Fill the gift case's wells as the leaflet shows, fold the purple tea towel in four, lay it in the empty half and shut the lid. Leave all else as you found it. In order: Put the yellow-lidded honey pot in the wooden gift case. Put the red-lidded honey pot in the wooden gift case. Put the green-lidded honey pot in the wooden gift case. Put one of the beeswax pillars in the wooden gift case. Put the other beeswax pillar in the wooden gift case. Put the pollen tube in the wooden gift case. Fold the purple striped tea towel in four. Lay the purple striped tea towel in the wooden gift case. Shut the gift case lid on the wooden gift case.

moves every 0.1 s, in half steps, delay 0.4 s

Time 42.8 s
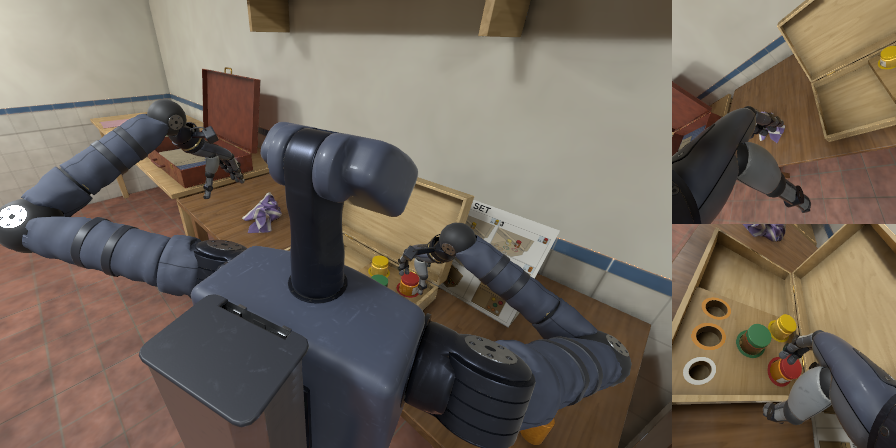C531 R556638413501600500462500592065t515507625i524587626m506587626r490540566l478539560e620619339 L427585444500600500453500412096t515512623i521394624m504394625r487393622l472396602e368571368

R583500433500464500500
R583498433498464501500
R584498435498464501500
R586500434497464499500
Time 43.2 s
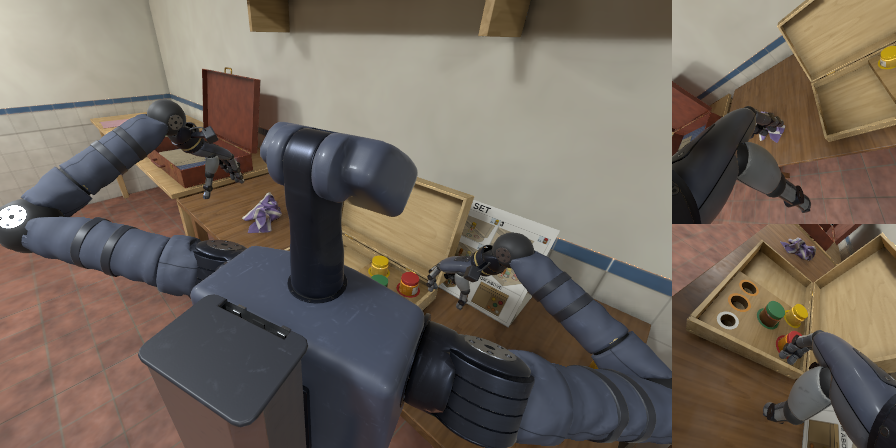C531 R575638398500600500438500578065t515507625i524587626m506587626r490540566l478539560e627613314 L427585444500600500453500412096t515512623i521394624m504394625r487393622l472396602e368571368

R586500434497464499500
R583500433497464499500
R574512439497466499500
R562530452497472499500
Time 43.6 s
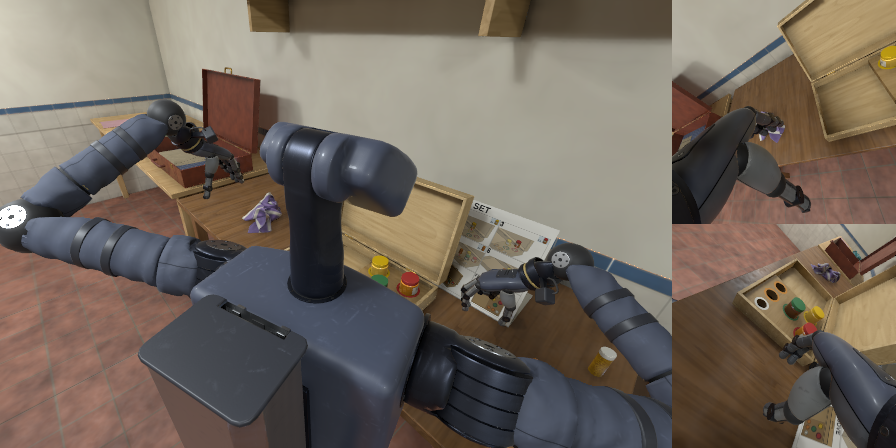C531 R593637384500600501419499558065t515507625i524587626m506587626r490540566l478539560e627607297 L426585444500600500453500412096t515512623i521394624m504394625r487393622l472396602e368571368

R541540468497482499500
R519540485
R504530495499498498500
R500514500
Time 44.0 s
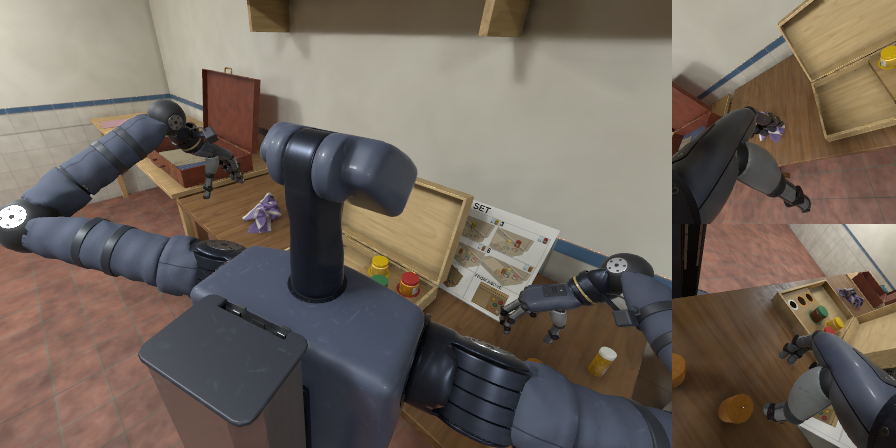C531 R609637371500600501407499537065t515507625i524587626m506587626r490540566l478539560e626602288 L426585444500600500453500412096t515512623i521394624m504394625r487393622l472396602e368571368

hold
hold
hold
R501518494
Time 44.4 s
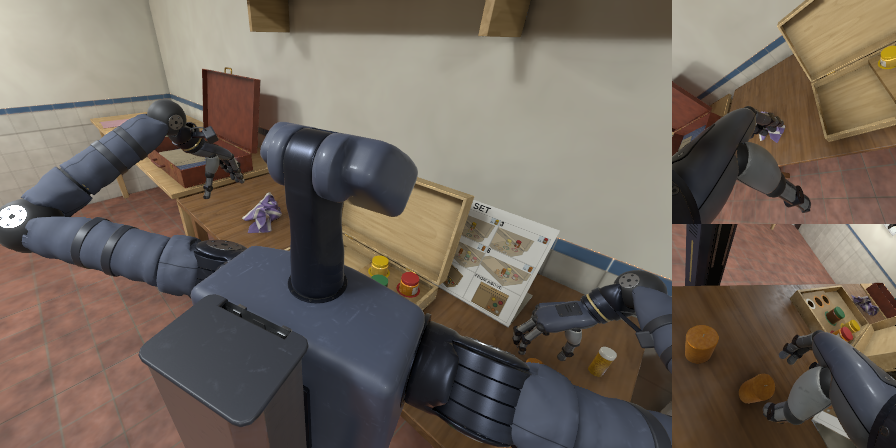C531 R616645365500600500403500526065t515507625i524587626m506587626r490540566l478539560e625603286 L427585444500600500453500412096t515512623i521394624m504394625r487393622l472396602e368571368

R502536489t500504500i500496500m500496500
R502544492m500495500
R502546496t500504500i500496500m500495500e500500500
R501542497t500504500i500495500m500496500
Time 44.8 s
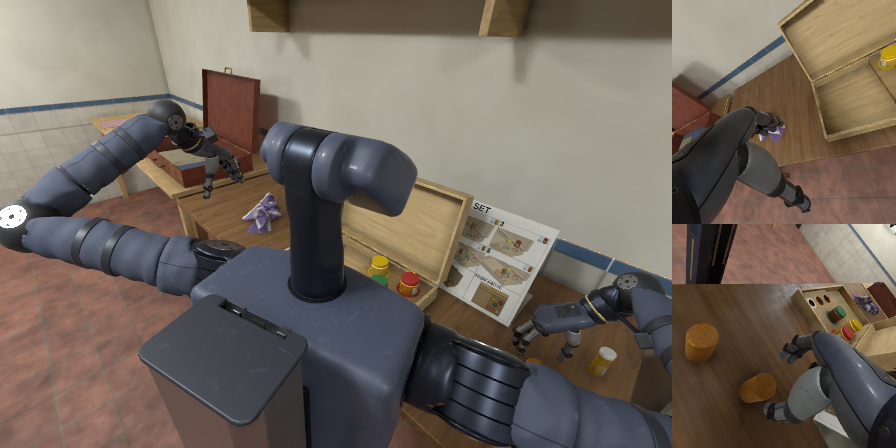C531 R616646365500600500403500526065t515507625i524587626m506587626r490540566l478539560e625603287 L427585444500600500453500412096t515512623i521394624m504394625r487393622l472396602e368571368

R500530500i500498500m500498499r500501499
R500516500t500512499i499494500m500493499r500501498l500500498
Rt500502500i500498500m500498500r499500500l501500500
R499500498t500509499i499494499m500495499r500500498l501500499
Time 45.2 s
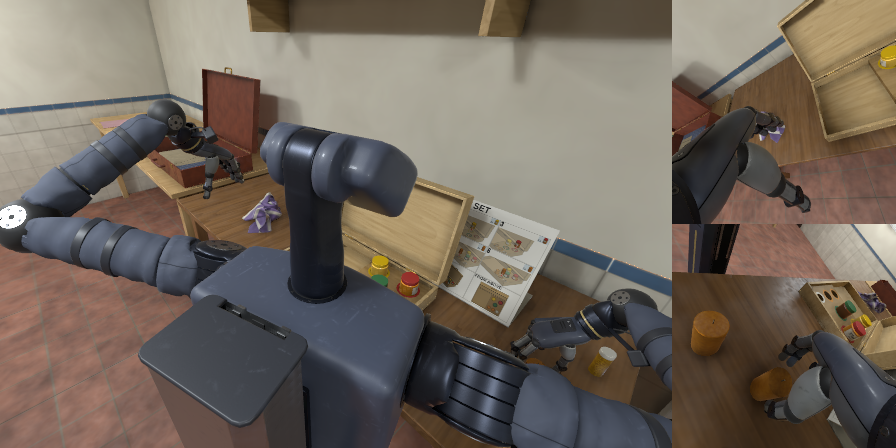C531 R617656364500600500403500526057t515511625i524583626m506582626r490540566l478539560e625603285 L427585444500600500453500412096t515512623i521394624m504394625r487393622l472396602e368571368

Rt499502500i500496500m500497500r500500501l500500501
Rt500503500i500490500m500495500
Rt500497500i501496500l500500501
Ri500495500m500501500
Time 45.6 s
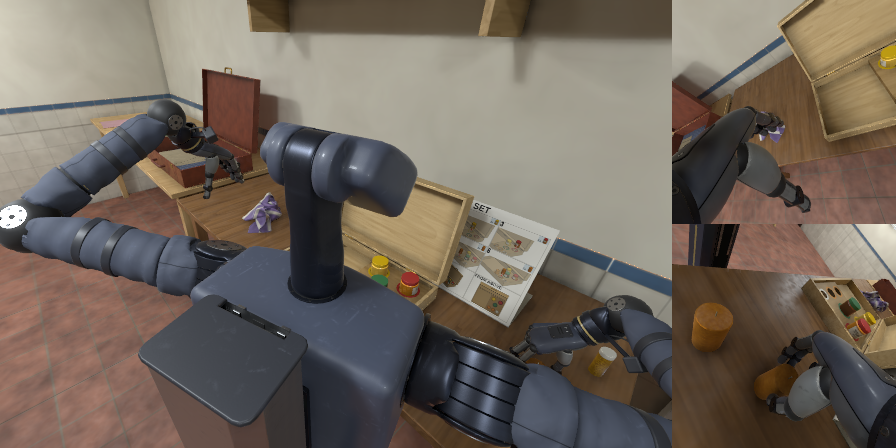C531 R617659364500600500403500526044t516518624i523578626m506577625r490540565l479539559e625604285 L426585444500600500453500412096t515512623i521394624m504394625r487393622l472396602e368571368

Rt500507499i500498499m500498499
Rt501520496i499492498m500492497r500500497l500500498
Rt502529492i498487496m500487496l501500497
Rt502521495i498489497m500490497r500500497
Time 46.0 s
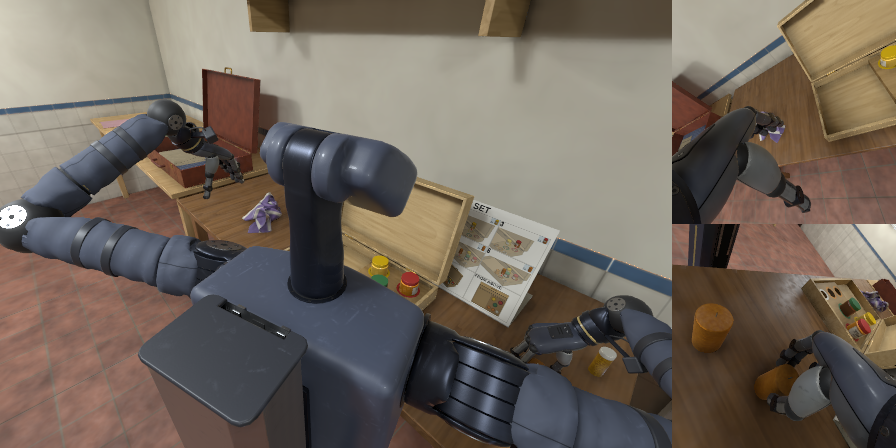C531 R617659364500600500403500526039t515518624i524571625m506573625r490540566l479539560e625603285 L426585444500600500453500412096t515512623i521394624m504394625r487393622l472396602e368571368

R500496500t502521495i498488497m499488497r500500497l501501497
R500480500t502522494r500500497
R500458500t502523494i499488497r500500497l500500498
R498432501t501524493i499488497r500500497l500500498
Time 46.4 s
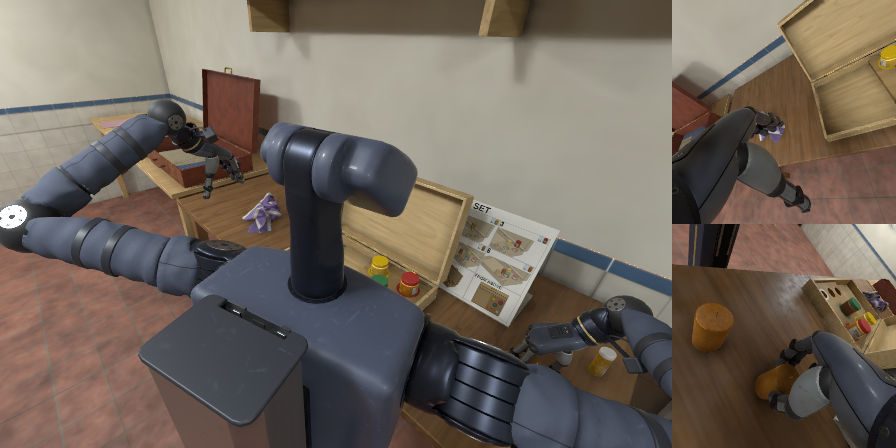C531 R617659363500600500403500526034t515522624i524570625m506573624r490540564l479539558e625603285 L427585444500600500453500412096t515512623i521394624m504394625r487393622l472396602e368571368

R497412502t501526493i499487497m500488496l500500498
R487406509498504501500t502529491i498485496m500486495r500501497l500501498
R470414520498510501500t502531490m500485495l500501498
R444446535500518500500t502530490
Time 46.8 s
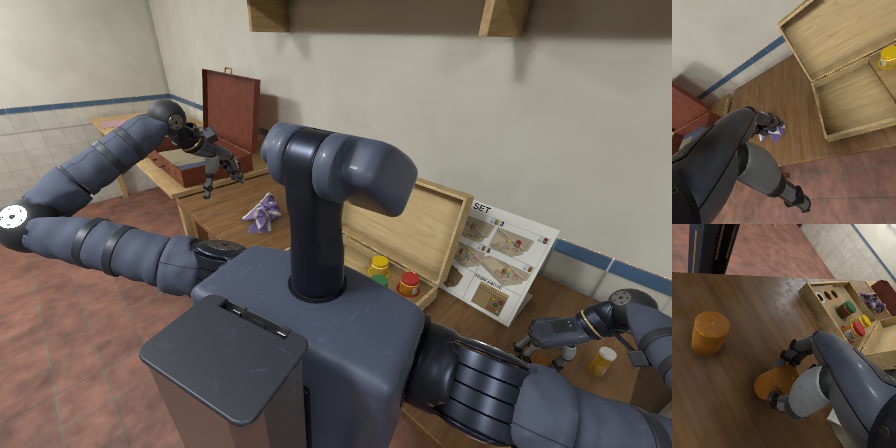C531 R617653364500600500403500526034t516522624i523569625m505572625r490540560l479540555e625602285 L427585444500600500453500412096t515512623i521394624m504394625r487393622l472396602e368571368

R421476547500524500500t502529491m500486495r499501499l500501499
R412492551500526500500
R411498554501526502500t502528491i499486496r499501499e507514539
R411500554501526502500t502527492m500487496r500502499
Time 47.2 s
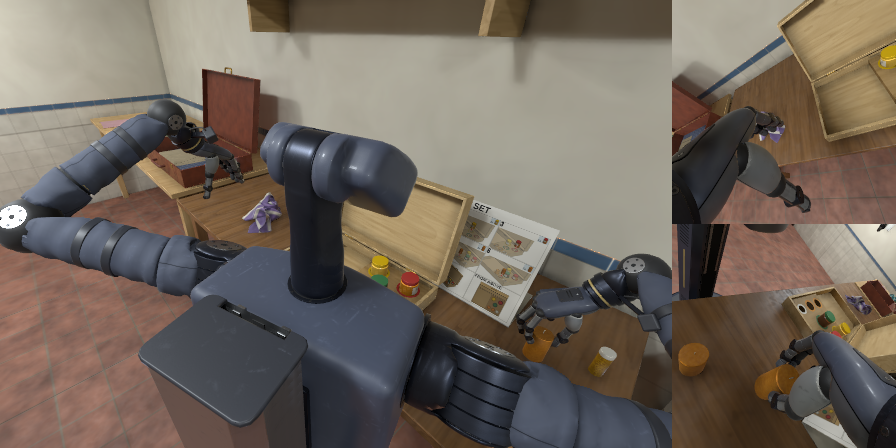C531 R612634367500600500405500532033t515522624i523569625m505572625r491541557l479541552e626601287 L427585444500600500453500412096t515512623i521394624m504394625r487393622l472396602e368571368

R410500552501526502500t502526492i499487496
R408500554501526502500i498488497m500488496
R409500555502528499500t501525493
R410500552500528500500
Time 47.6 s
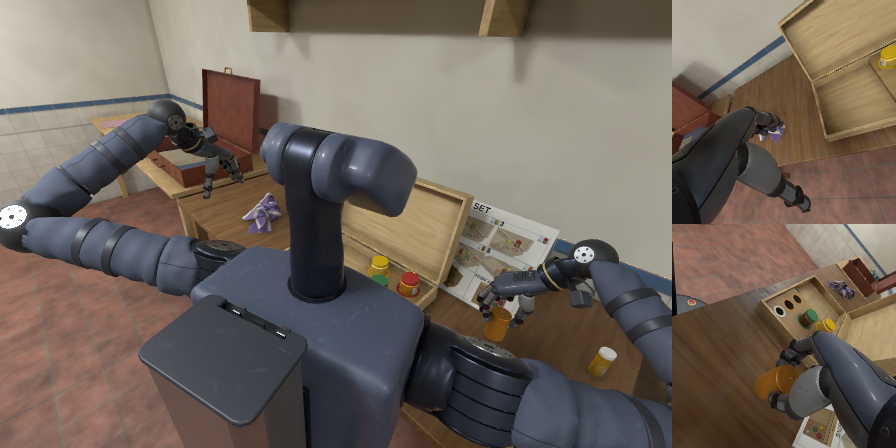C531 R593632378500600499413500549033t515522624i524569625m505572625r490542556l478542551e627604293 L426585444500600500453500412096t515512623i521394624m504394625r487393622l472396602e368571368

R410500552501526502500
R410500552503526501500
R410500552502528499500
R411498554500528500500t502524493
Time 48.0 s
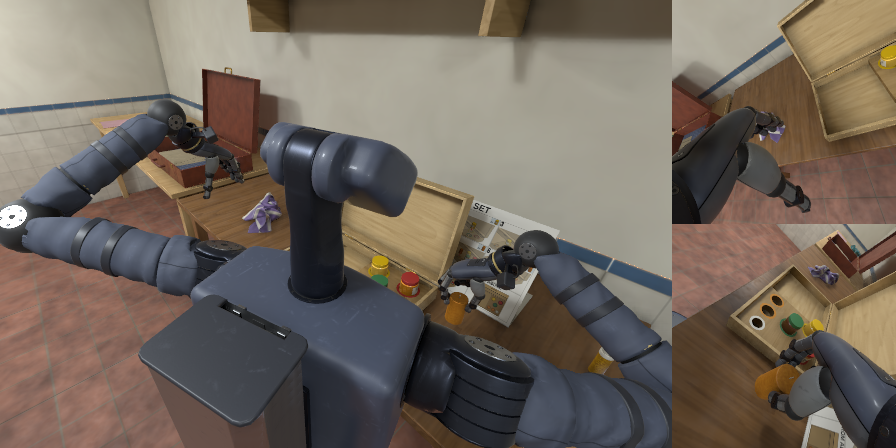C531 R572632390500600499425501566034t515522624i524569625m505572625r490543556l478542551e628610309 L427585444500600500453500412096t515512623i521394624m504394625r487393622l472396602e368571368

R410498552500526500500
R410500552500526500500
R411500554501528502500
R410500552503528501500
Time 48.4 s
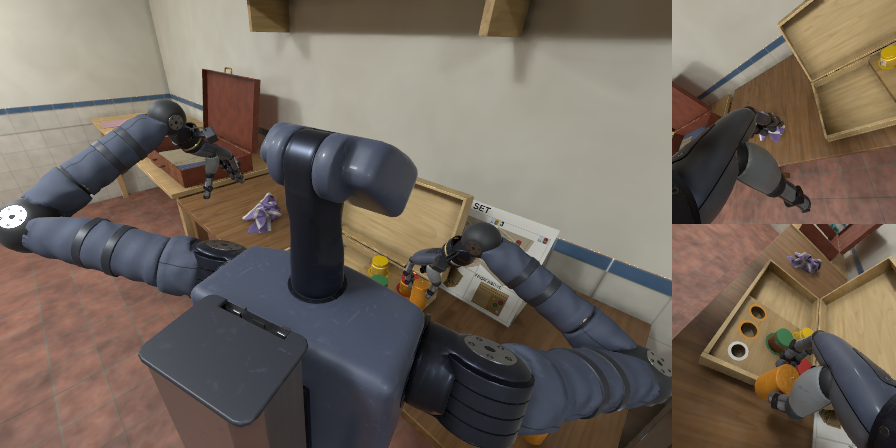C531 R555632400500600499438500579034t515522624i524569625m505572625r490543556l478542551e624614331 L427585444500600500453500412096t515512623i521394624m504394625r487393622l472396602e368571368

R410498552502526499500
R410498552500526500500e417482589
R413502550500526500500
R428516543502522499500
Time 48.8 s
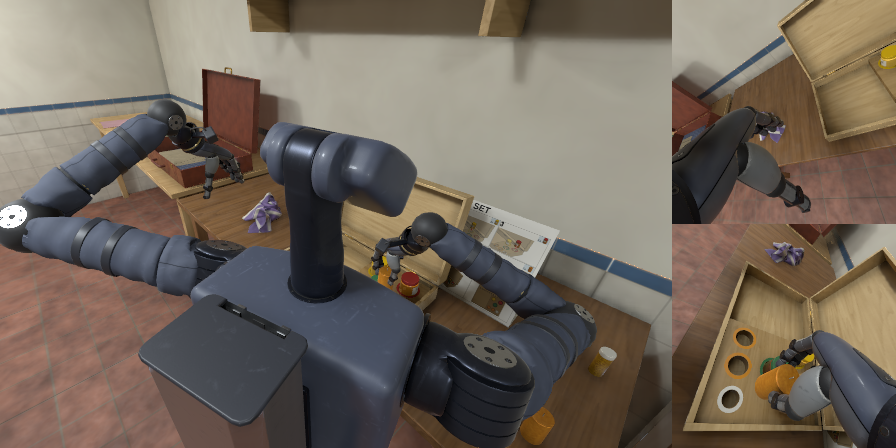C531 R532632414499600499458500591034t515522624i524569625m505572625r490543556l478542551e612615356 L427585444500600500453500412096t515512623i521394624m504394625r487393622l472396602e368571368

R444532535502518499500
R469548518500510500500
R489558505
R500552500
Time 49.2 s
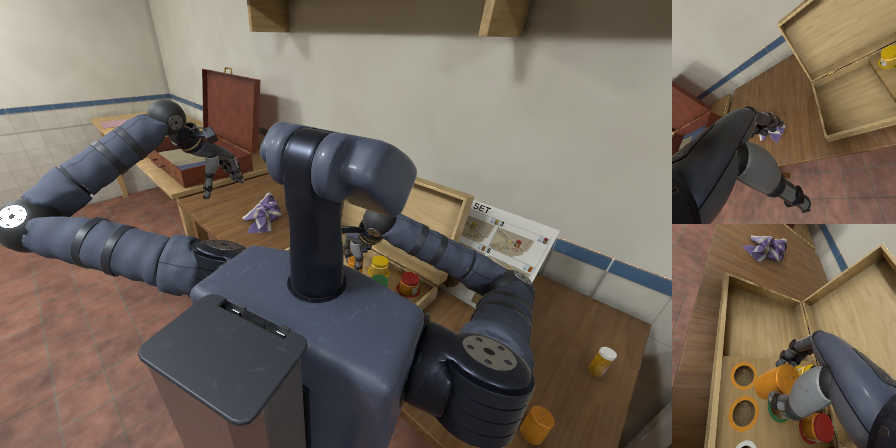C531 R512633425500600499476500597034t515522624i524569625m505572625r490543556l478542551e593612376 L426585444500600500453500412096t515512623i521394624m504394625r487393622l472396602e368571368

R502536499
R500518500t501525493
hold
hold
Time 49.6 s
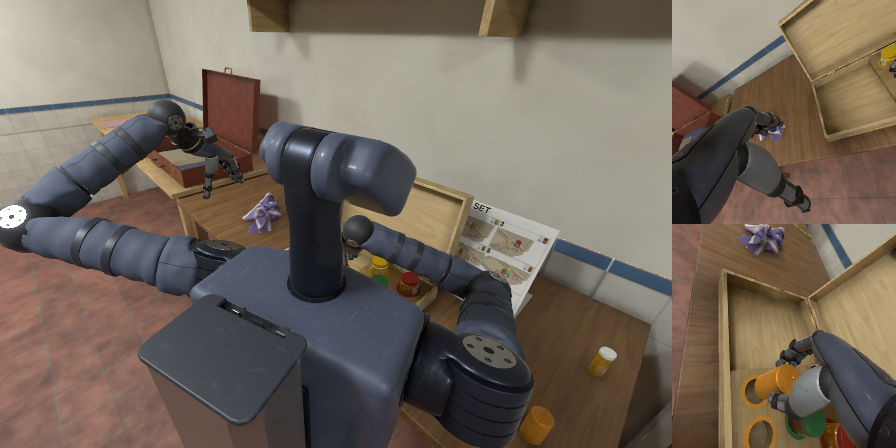C531 R506642429500600499483501598034t515522624i524569625m505572625r490543556l478542551e585616380 L426585444500600500453500412096t515512623i521394624m504394625r487393622l472396602e368571368

hold
R501506494
R501512490500502500500
R500518493
R501522497
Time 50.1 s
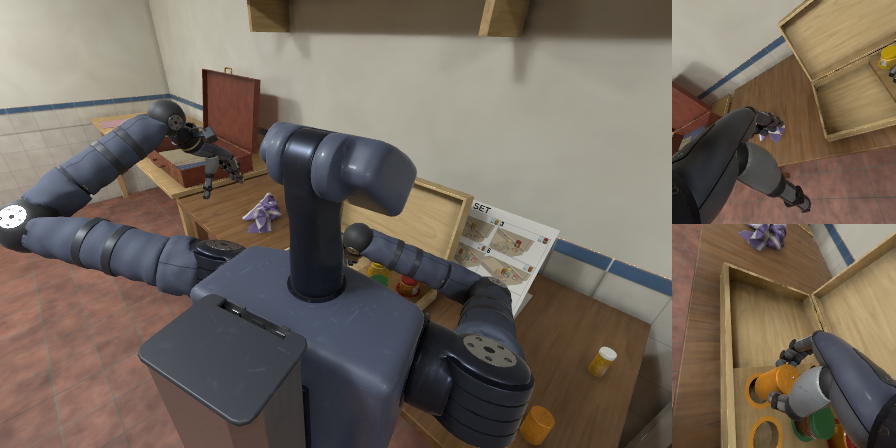C531 R506647429500600500483500598034t515522624i524569625m505572625r490543556l478542551e585619379 L426585444500600500453500412096t515512623i521394624m504394625r487393622l472396602e368571368

R500524500
R500524500
R502522499
R500518500
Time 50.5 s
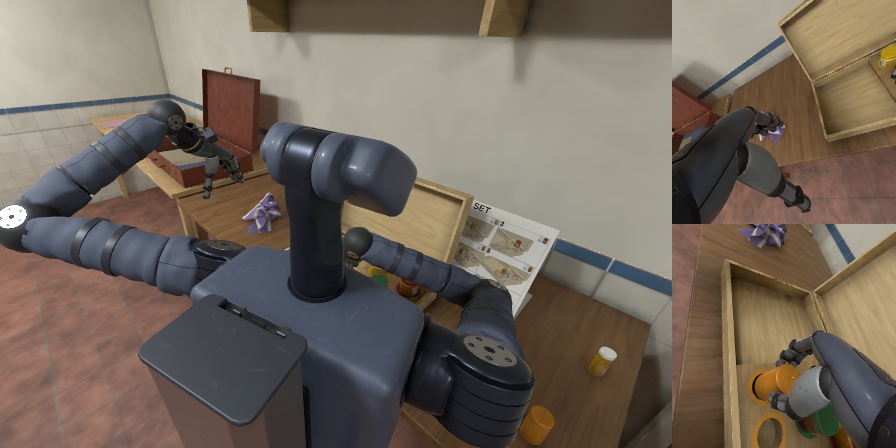C531 R506650427500600500483500599034t515522624i524569625m505572625r490543556l478542551e585621378 L426585444500600500453500412096t515512623i521394624m504394625r487393622l472396602e368571368

R500510500
hold
hold
hold
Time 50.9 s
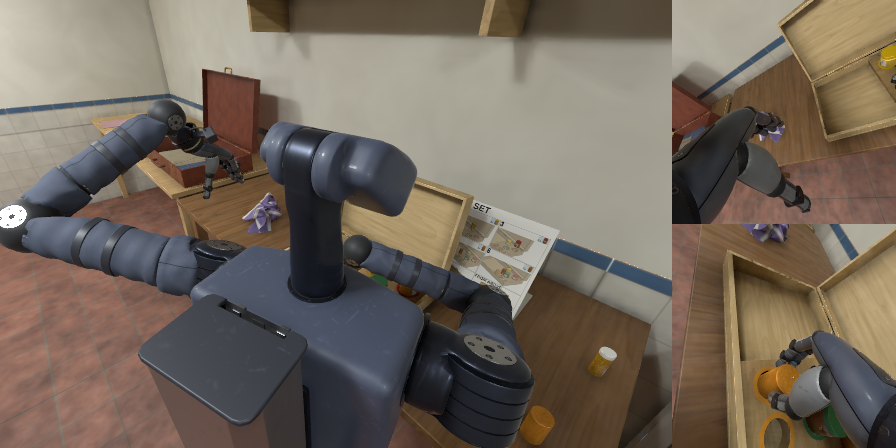C531 R506655427500600500483500599034t515522624i524569625m505572625r490543556l478542551e585624376 L426585444500600500453500412096t515512623i521394624m504394625r487393622l472396602e368571368

Rt501513497i499494498m500494498
Rt501500500i500499500m500499500
Rt500499500i500502500m500501500
Rt500498500i500503500m500503500
Rt500497500i500504500m500504500
Rt500495500i500506500m500505500r500499502l500499501
Rt500496500m500503500r500496504l500498504
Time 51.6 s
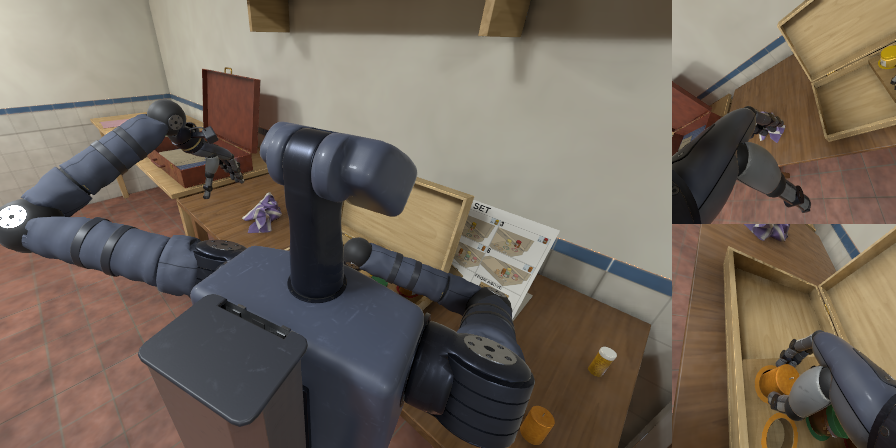C531 R506657428500600500483500599036t515520624i524570625m505573625r490543556l478542551e585625376 L426585444500600500453500412096t515512623i521394624m504394625r487393622l472396602e368571368

Rt500498500m501501500r500499505l500499503
Rr500499503l501499505
Rr500501504l501499504
R500490500500498500500l501499504e503488505
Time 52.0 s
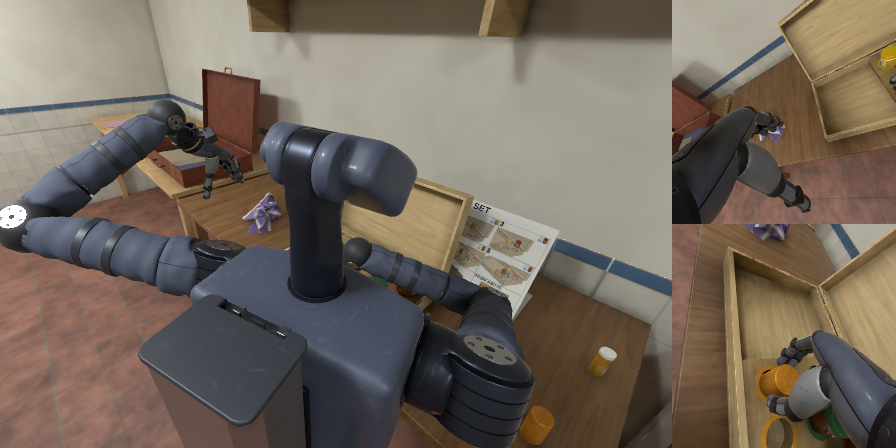C531 R506657428500600500483500599045t515516624i524575625m505578625r490543557l478541552e586625376 L426585444500600500453500412096t515512623i521394624m504394625r487393622l472396602e368571368

R500470500r500501503l500500502
R502448496500494500500r500500502l500500502
R506426491500490500500l500500501
R525430476500484500500t500492500i500509500m500508500r500499501
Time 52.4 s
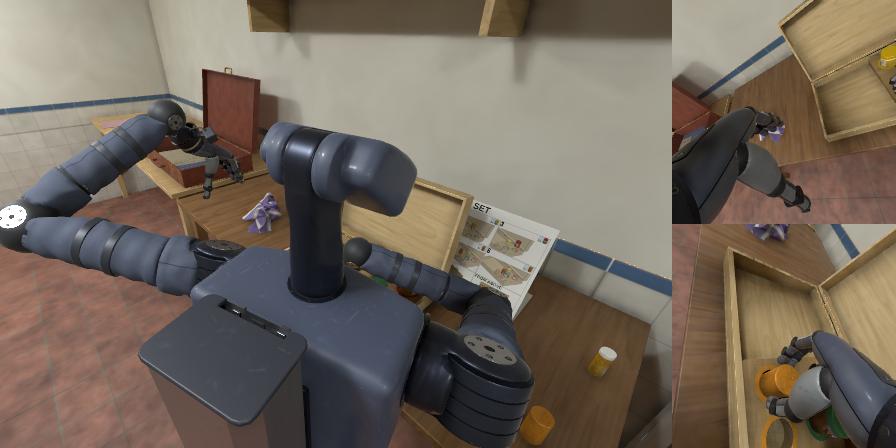C531 R506656428500600499483501599048t515515624i524577625m506578625r490541562l479539557e585625376 L426585444500600500453500412096t515512623i521394624m504394625r487393622l472396602e368571368

R551452454500476500500t500491500i500510500m500509500r500499501
R569476438500472500500
R576490430500470500500e586498424
R578498429498470501500e589494410
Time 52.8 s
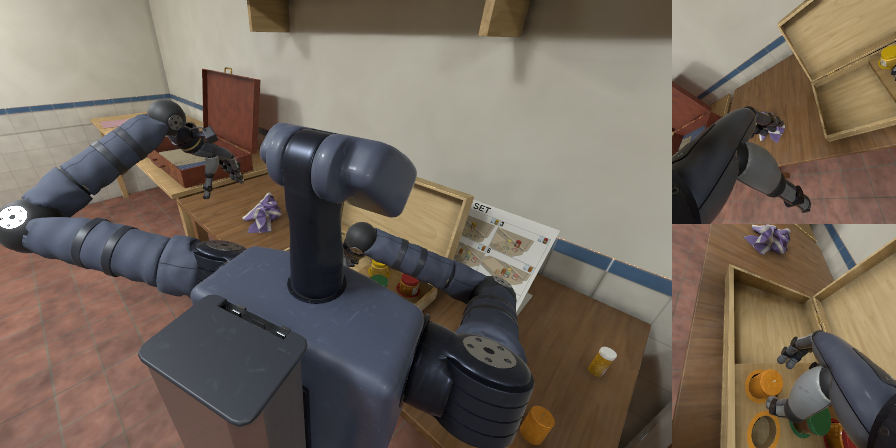C531 R508643426500600500477500597048t515515624i524578625m506578625r490541565l478539560e587618378 L426585444500600500453500412096t515512623i521394624m504394625r487393622l472396602e368571368

R576500430498470501500e581496401
R573500430498470501500
R575500429498470501500
R578500429500470500500
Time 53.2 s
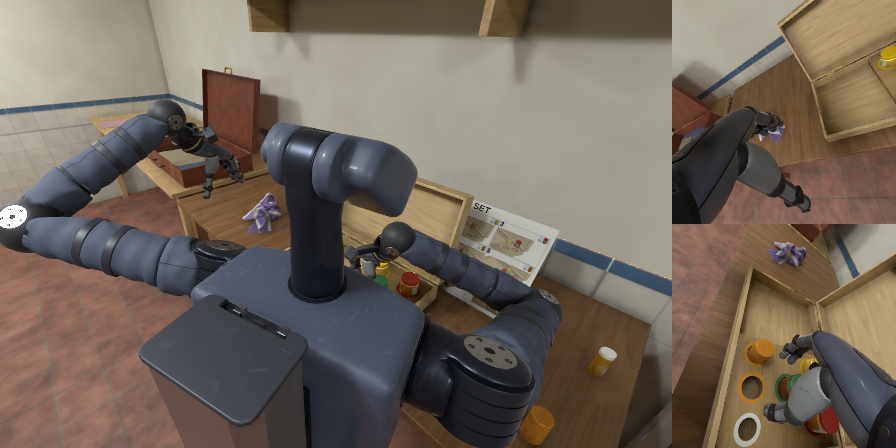C531 R523638413500600501457500590065t515507624i524587625m506587625r490540566l479539560e603616366 L427585444500600500452500412096t515512623i521394624m504394625r487393622l472396602e368571368

R576500430500470500500
R576498430497470499500
R576498430497468499500
R576500430498468501500
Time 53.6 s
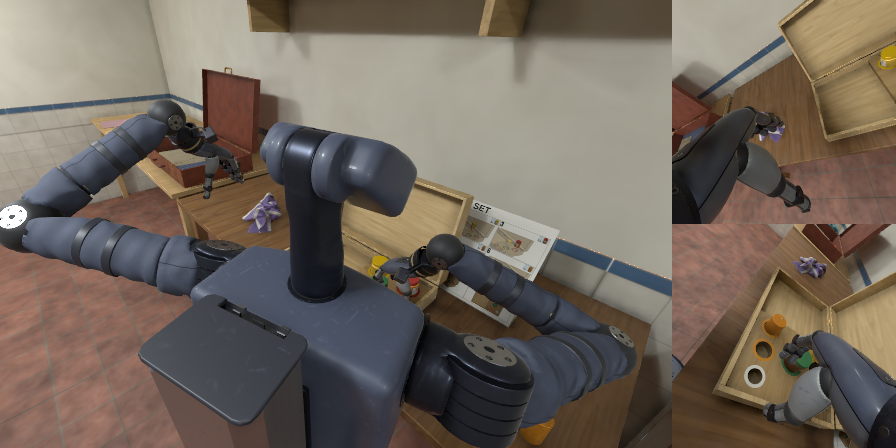C531 R540638397500600501437499578066t515506624i524587625m506587625r490540566l479539560e620615343 L426585444500600500453500412096t515512623i521394624m504394625r487393622l472396602e368571368

R576500430500470500500
R576500430500470500500
R577500432497470499500
R577500432497470499500
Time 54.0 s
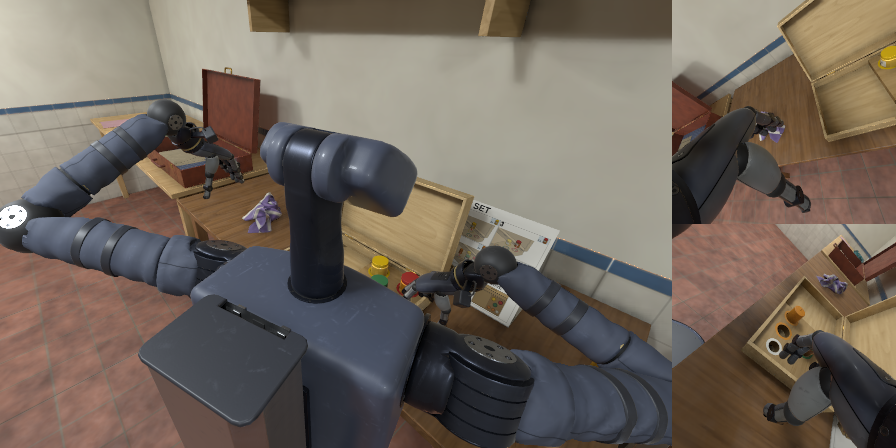C531 R556638381500600501421500561066t515506624i524587625m506587625r490540566l479539560e628610314 L426585444500600500453500412096t515512623i521394624m504394625r487393622l472396602e368571368

R576500430498470501500
R578500429498470501500
R578500429497470499500
R578500429499470498500
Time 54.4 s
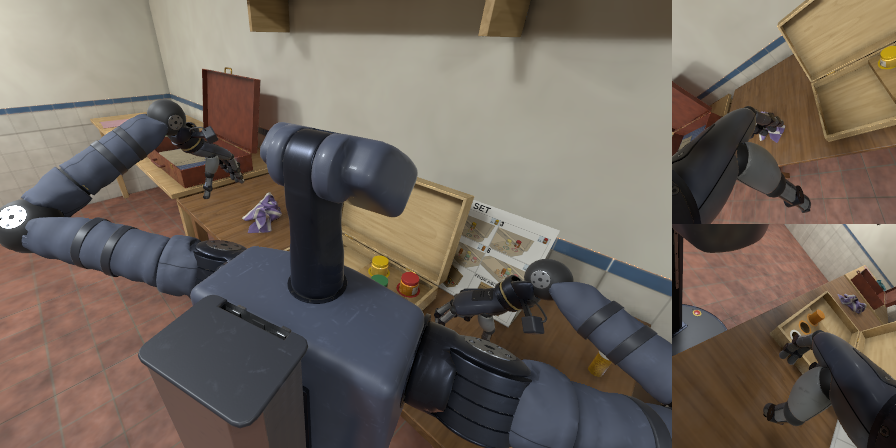C531 R573637366500600501409500541066t515506624i524587625m506587625r490540566l479539560e626600289 L426585444500600500453500412096t515512623i521394624m504394625r487393622l472396602e368571368

R578500429499470498500
R569512438497474499500
R554532452497480499500
R535544470497486499500e497502492
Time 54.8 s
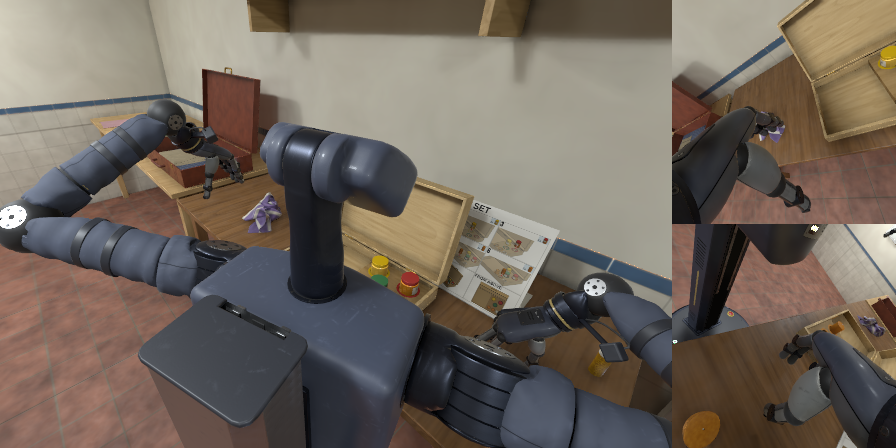C531 R590637351500600501402500519066t515506624i524587625m506587625r490540566l479539560e620589273 L426585444500600500453500412096t515512623i521394624m504394625r487393622l472396602e368571368

R516540487
R505526497
hold
hold
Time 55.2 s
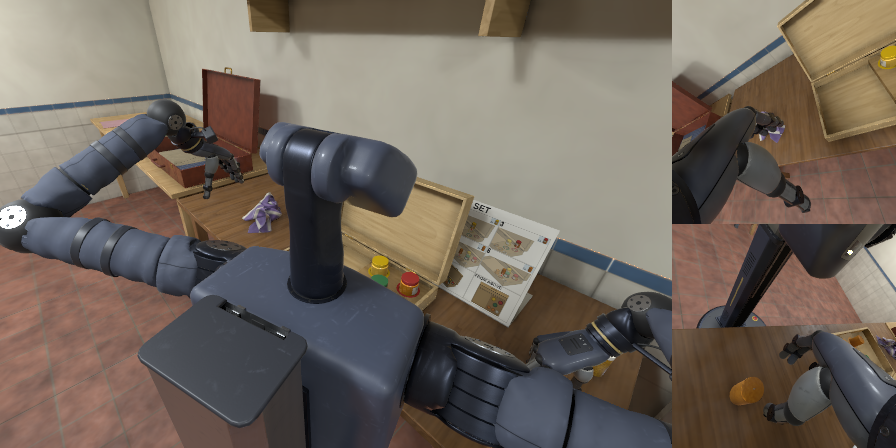C531 R602640339500600501400500503066t515506624i524587625m506587625r490540566l479539560e616583266 L426585444500600500453500412096t515512623i521394624m504394625r487393622l472396602e368571368

hold
R501518494
R501536490t500505500i500495500m500496500
R501544490t500506500i500494500m500495500
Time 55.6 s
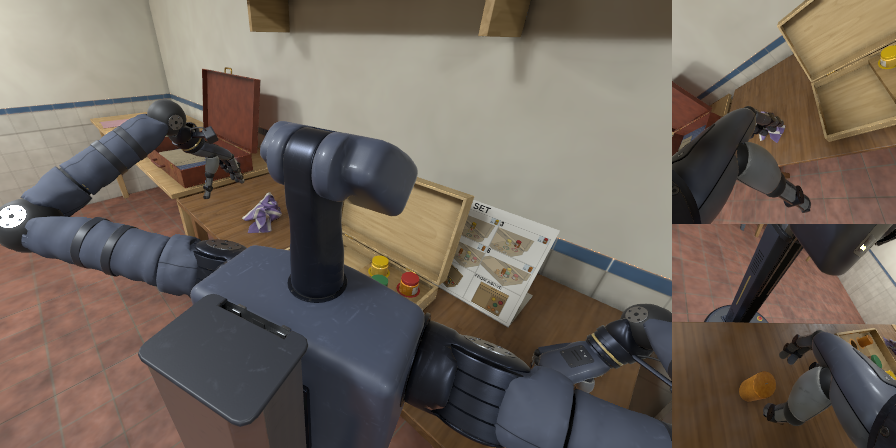C531 R605646338500600500400500500066t515506624i524587625m506587625r490540566l479539560e616584266 L427585444500600500453500412096t515512623i521394624m504394625r487393622l472396602e368571367

R501546494t500506500i500494500m500495500
R499540498t500501500i500499500m500499500
R500530500t500508500i500496500m500497500r500500499l500500499
R500518500t500502500i500499500r500500501l501500500
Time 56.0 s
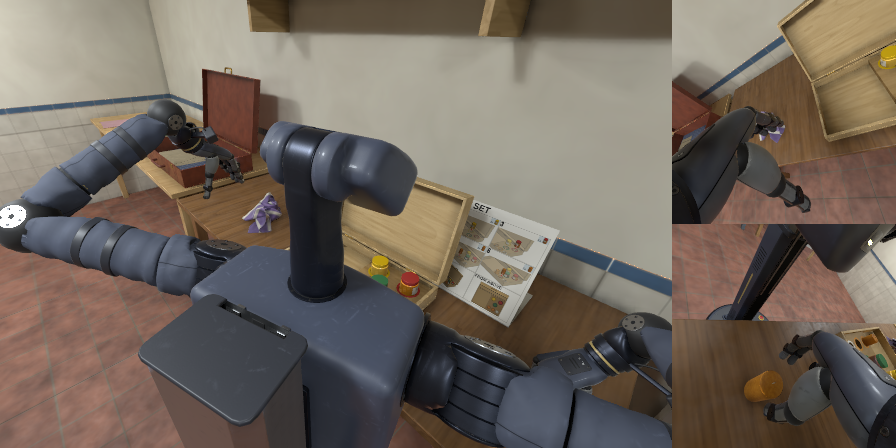C531 R605651336500600500400500500061t515509624i524585625m506585625r490540566l479539560e616584266 L426585444500600500453500412096t515512623i521394624m504394625r487393622l472396602e368571367

Rt500506500i500496500m500496500r500500499l500500499
Rt500498500i500501500m500499500r500500501l500500501
Rt500503500i500496500m500497500
Rt500509500i500489500m500489500
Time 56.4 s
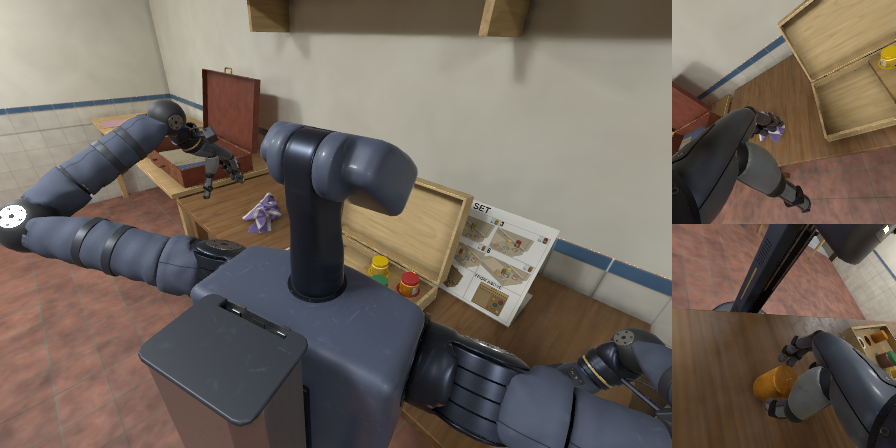C531 R605659336500600500400500500051t515515624i524580625m506581625r490540565l478539559e617585267 L427585444500600500453500412096t515512623i521394624m504394625r487393622l472396602e368571367

Rt500507500i500496500m500497500r500500499l501500499
Rt501517497i499494499m500494498r500500497l501500497
Rt502527492i498491498m499490496
Rt502528491i498487497m499486495r500500497l501500497
R500496500t502529490i498483496m500482494r500500497l501500497
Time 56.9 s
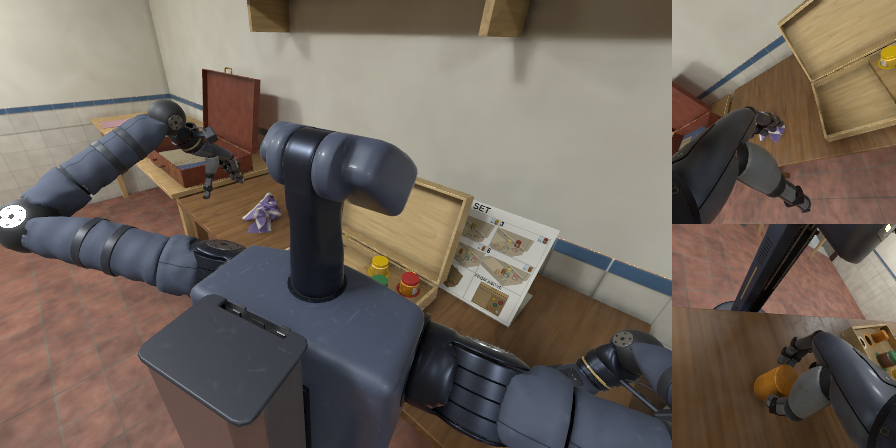C531 R605659336500600500400500500042t515518624i524575625m506576625r490540566l478539560e617585267 L426585444500600500453500412096t515512623i521394624m504394625r487393622l472396602e368571367

R500478500i499482495r500500497
R500456500r500500497l500500498
R498432501t502529490i498483496r500500497l500500498
R497414502
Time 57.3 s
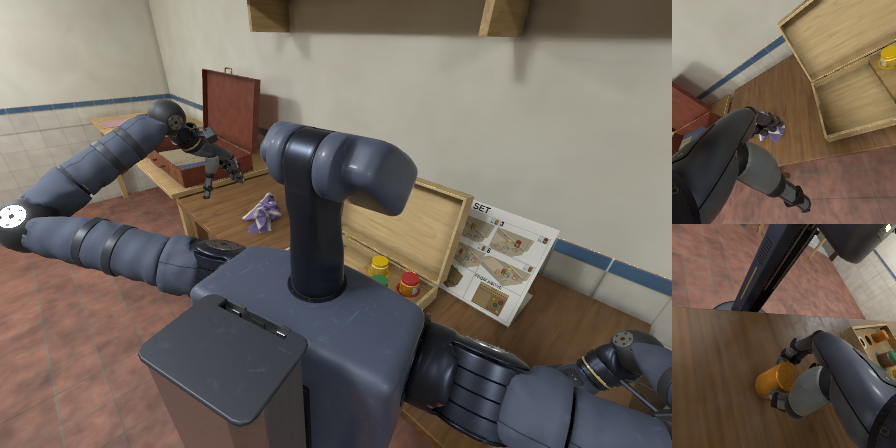C531 R605659336500600500400500500034t516525624i523573625m505575625r490540563l479539557e617585267 L427585444500600500453500412096t515512623i521394624m504394625r487393622l472396602e368571367

R488408511500506500500i497486496m499484495r500501498l500501498
R473416525500512500500t502528491i498486497
R452446546498520501500t502527492i498487497m499485496
R434476563498528501500t502526492r499501499l500501499
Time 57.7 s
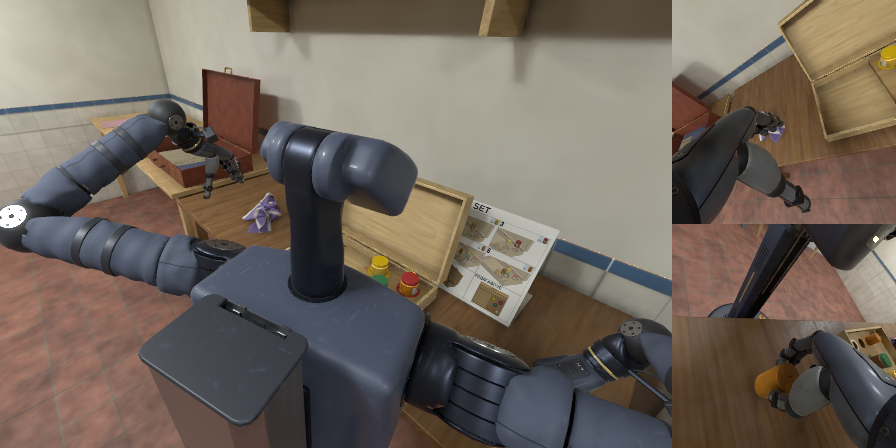C531 R605650336500600500400500500034t515524624i525571625m507573625r491540559l479539554e616583265 L427585444500600500453500412096t515512623i521394624m504394625r487393622l472396602e368571367

R425492571500530500500t502525492m500486496
R424498574503530501500t502524493i498488497r499501499l500501499
R423500572501532502500m500487496r500501499l500501499
R423500572501532502500t501523493
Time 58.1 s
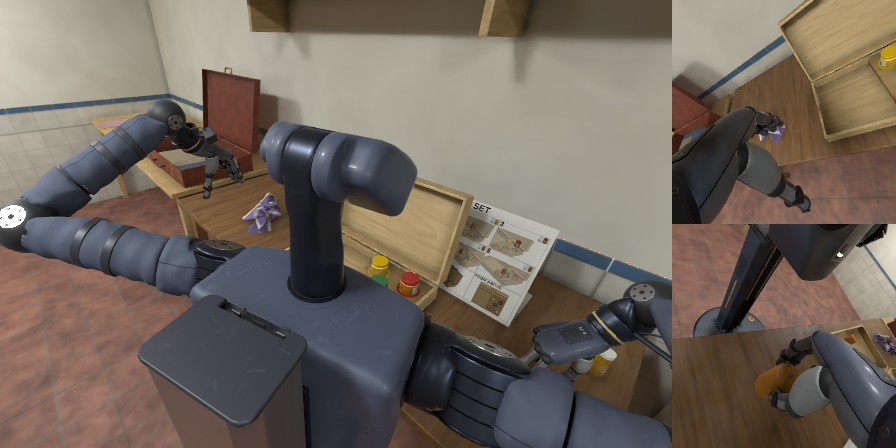C531 R598633341500600500400500509034t515524624i524571625m506573625r491541558l479540552e616583266 L426585444500600500453500412096t515512623i521394624m504394625r487393622l472396602e368571367

R423500572503532501500i499488497r500501499
R422500574503532501500
R422500574503532501500e518546610
R423500572500532500500t502524493e512536619
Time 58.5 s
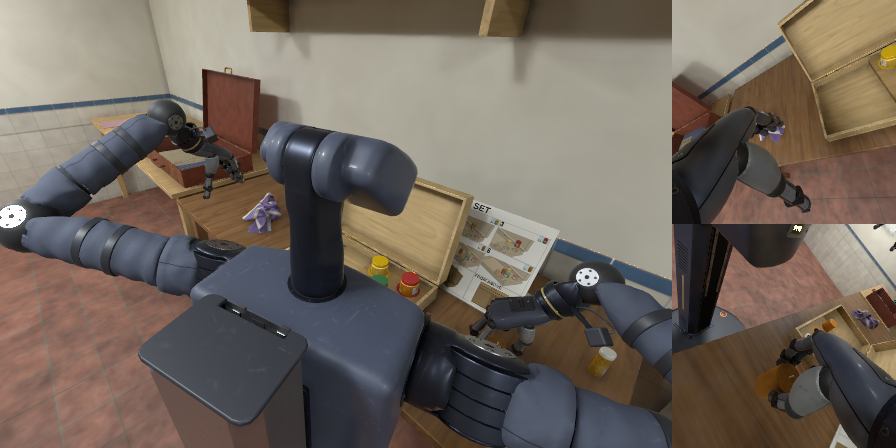C531 R582632357500600499405501532034t515523624i523571625m506573625r490542556l478541551e623592277 L426585444500600500453500412096t515512623i521394624m504394625r487393622l472396602e368571367

R423500572500532500500
R422500574503532501500
R422500574503532501500
R422500574503532501500
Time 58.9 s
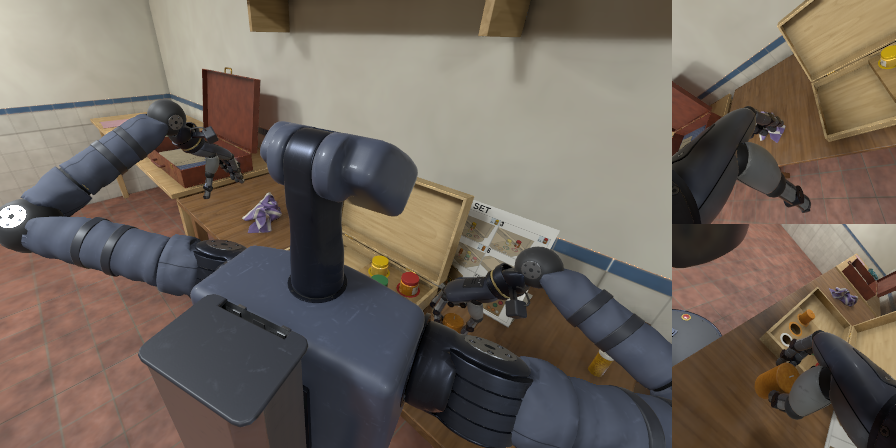C531 R564632373500600500416500554034t515523624i524571625m506573625r490543556l478542551e628604299 L427585444500600500453500412096t515512623i521394624m504394625r487393622l472396602e368571367

R422500574502532499500
R424500574502532499500
R424500574502532499500
R425504571502530499500
